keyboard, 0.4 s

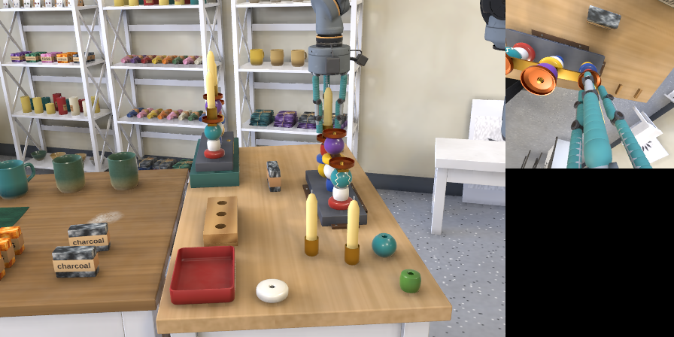R 178 358 1259, 0 100 0, -86 0 51, 36. Base. Camera 519, -1 35 94, 100 3 0

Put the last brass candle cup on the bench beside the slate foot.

> e45
